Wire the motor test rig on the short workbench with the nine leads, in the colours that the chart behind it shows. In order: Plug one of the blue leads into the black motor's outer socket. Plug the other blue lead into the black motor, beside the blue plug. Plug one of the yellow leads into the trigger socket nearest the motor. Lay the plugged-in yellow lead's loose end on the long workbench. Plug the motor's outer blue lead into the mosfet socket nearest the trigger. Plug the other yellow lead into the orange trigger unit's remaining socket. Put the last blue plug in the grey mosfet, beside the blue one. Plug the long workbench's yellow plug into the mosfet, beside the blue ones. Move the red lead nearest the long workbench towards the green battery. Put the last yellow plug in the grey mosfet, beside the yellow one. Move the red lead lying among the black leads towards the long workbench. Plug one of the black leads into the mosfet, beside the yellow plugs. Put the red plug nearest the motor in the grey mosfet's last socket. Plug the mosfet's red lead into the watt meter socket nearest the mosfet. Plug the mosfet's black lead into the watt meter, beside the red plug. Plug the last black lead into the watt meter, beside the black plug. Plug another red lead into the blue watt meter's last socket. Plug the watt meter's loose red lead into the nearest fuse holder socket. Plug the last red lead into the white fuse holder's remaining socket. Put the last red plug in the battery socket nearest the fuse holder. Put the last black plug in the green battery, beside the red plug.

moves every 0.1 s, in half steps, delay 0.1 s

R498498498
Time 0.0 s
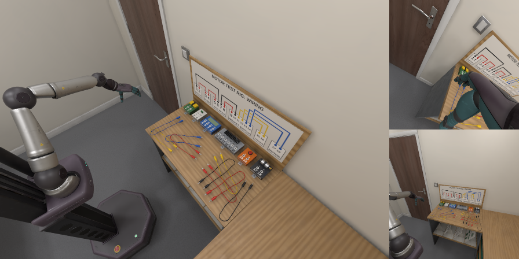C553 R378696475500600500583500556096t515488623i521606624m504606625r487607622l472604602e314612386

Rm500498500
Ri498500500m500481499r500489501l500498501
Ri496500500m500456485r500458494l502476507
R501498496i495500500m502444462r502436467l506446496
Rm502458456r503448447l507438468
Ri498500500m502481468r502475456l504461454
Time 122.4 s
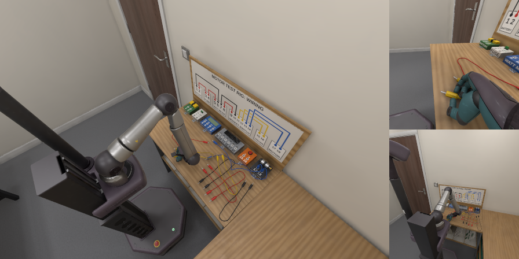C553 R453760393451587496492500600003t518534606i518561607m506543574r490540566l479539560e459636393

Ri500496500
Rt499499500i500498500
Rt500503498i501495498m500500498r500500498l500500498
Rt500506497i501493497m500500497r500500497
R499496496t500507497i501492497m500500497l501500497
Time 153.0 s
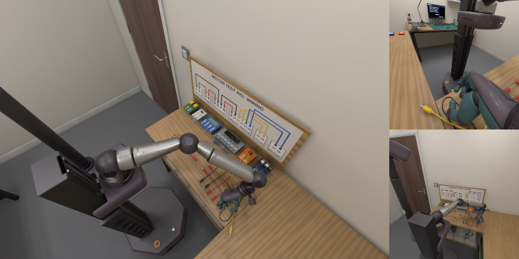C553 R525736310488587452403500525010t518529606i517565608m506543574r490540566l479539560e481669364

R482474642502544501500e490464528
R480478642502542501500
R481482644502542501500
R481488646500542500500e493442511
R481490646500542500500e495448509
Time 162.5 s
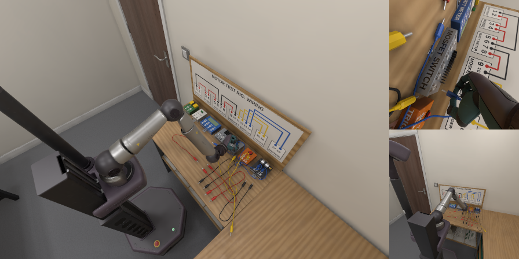C553 R553737401591540509490500599002t519534606i519557608m507546563r490543555l478542550e466638386

hold
hold
R498504499498500499500
R498508499494500498500
R496510501492500498500
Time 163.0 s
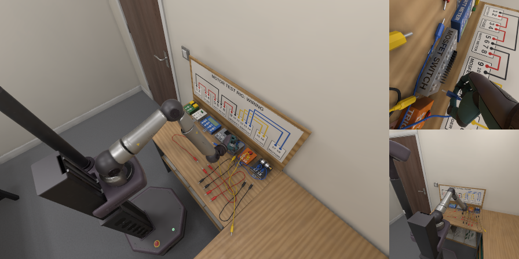C553 R553737401591540509489501599002t519534606i519557608m507546563r490543555l478542550e466639386

R496510501490500497500
R496508499
hold
R499502498498500499500
R498500499
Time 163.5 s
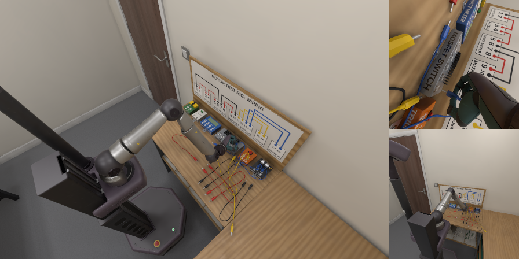C553 R553739401591540507490506599002t519534606i519557608m507546563r490543555l478542550e465640387

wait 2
R498502499501500498500
R498508499501500496500
R498514499
R499516498503500497500
R499516498
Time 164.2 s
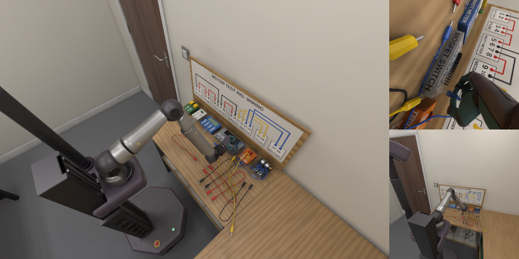C553 R552740401592538507490506599002t519534606i519557608m507546563r490543555l478542550e466642388

R499518498
R498516499
R500512500
Ri501494497
R499508498t502507497i501493496
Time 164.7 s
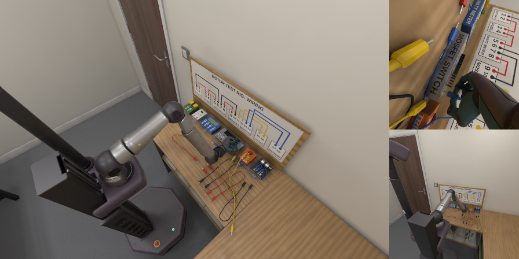C553 R552743401592537508490505599002t518534606i519557607m507546563r490543555l478542550e467644388

R499506498t502508497i501492496
Rt503510496i502491495
Rt503511496i502490495
Rt502512495i502489494
hold
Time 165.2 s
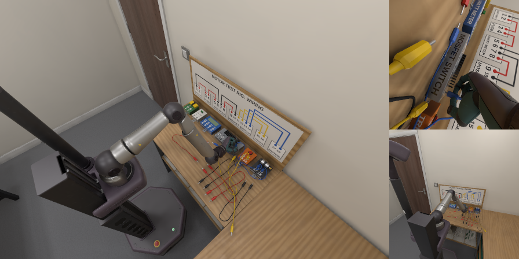C553 R553744401592538508490505599001t519535606i519557607m507546563r490543555l478542550e467645388

hold
R499502498t503517490i503484489r500500501l501500501
R499504498t503521487i504481486
R499508496i504480486
R497514495
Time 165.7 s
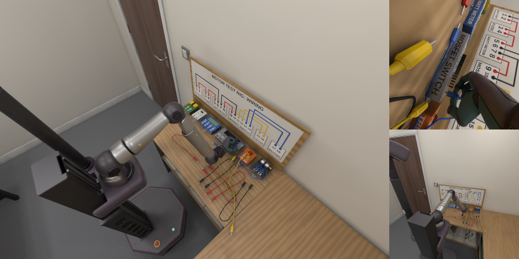C553 R553744401592538508490505599001t518535605i519557607m507546563r490543556l478542551e467645388

R498518493r500500499
R496524491
R497528487
R497530487
R496530484498500501500
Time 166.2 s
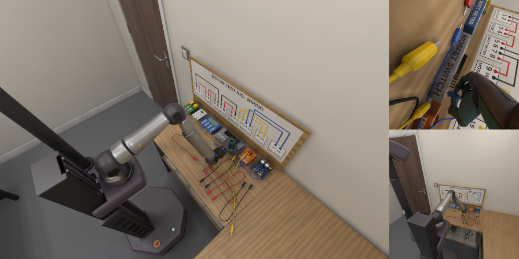C553 R553746401592537508489504599000t517536605i519557607m507546563r490543556l478542551e468647387

R494524484
R494524484
hold
hold
hold
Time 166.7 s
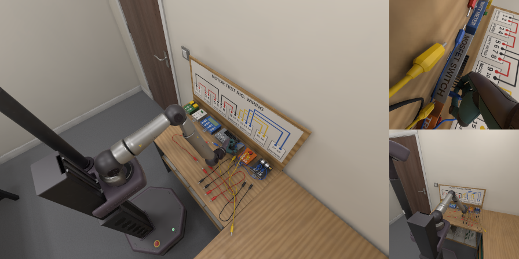C553 R553747401593537509489504599000t516537604i518558607m507546563r490543556l478542551e468648387

R496510493
R499500498
R498496499
R500494500
hold
Rt503520488
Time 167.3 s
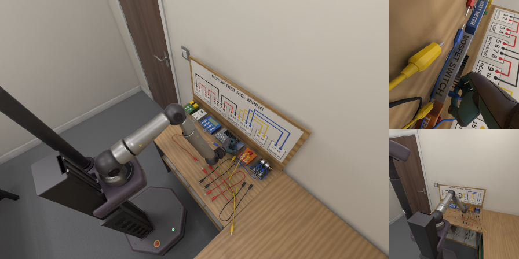C553 R553746401592538508489505599000t517536605i519557607m507546563r490543556l478542551e468647387

hold
Rt502517490i503482489l500500499
Rt502516491
Rt503518490i504481488
Rt503520488i504479486
Rt502516491i503483490
Rt501506497i502494497
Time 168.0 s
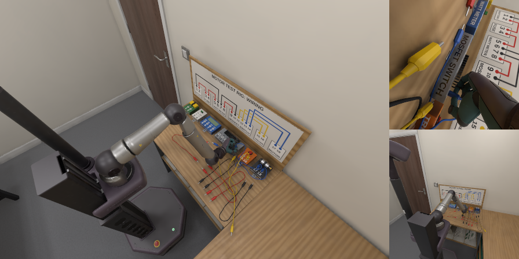C553 R553746401592538508489505599000t517536605i518558608m507546563r490543556l478542550e468647387

R498496499t500499500i500501500
Rt500497500i500503500
Rt500495500i500504499
R500498500t500493501i500506499m500499505r500498504l501498502
Ri499505500m500498507r500499503l501498505
Rt500499501i499502500m500498507r500498507l500499504
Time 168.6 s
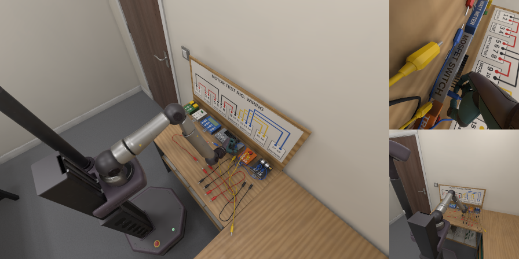C553 R553746401592538508489505599010t517529606i519564607m507545565r490542557l478541551e467646387

Rm500500506r500499504l500499506
R492496498m500500505
R483492495500502500500r500500502l501499504
R467486491500506506500r500500502
R453482483501514513500r500500502
